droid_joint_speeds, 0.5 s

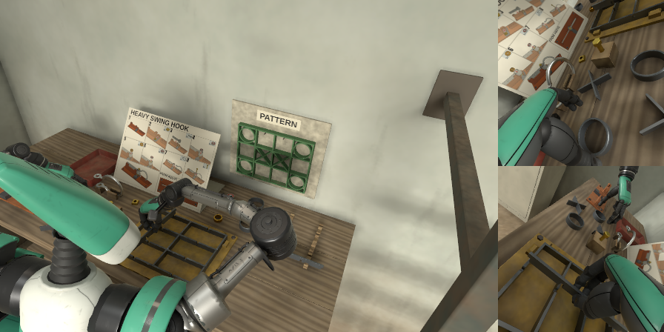R joints -42 142 69 115 118 -43 -14, 458 23 57, -1 0 -100, 16 99 0, 0, tips 15 40 124, 23 55 125, 3 53 125, -9 40 60, -20 38 54. L joints 129 87 -103 96 119 -71 -49, 520 398 46, 0 0 -100, -58 82 0, 89, tips 15 5 125, 23 -99 125, 6 -98 125, -10 -40 66, -21 -39 59. Torso joints 102. Base. Camera -197 -429 851, 80 18 -57, 26 -96 6

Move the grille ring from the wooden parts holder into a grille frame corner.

[-0.16, -0.07, 0.10, -0.05, 0.13, -0.04, -0.35, 1.00, 0.000, 0.000, 0.000, 0.000, 0.000, 0.000, 0.000, 0.000, 0.000, 0.000, 0.000, 0.000, 0.000, 0.000, 0.000, -0.02, 0.02, -0.01, 0.02, 0.00, 0.03, -0.02, 0.19, 0.000, -0.009, 0.000, 0.000, 0.016, 0.000, 0.000, 0.014, 0.000, 0.000, 0.000, 0.000, 0.000, 0.000, 0.000, 0.000, 0.000, 0.000, 0.000]
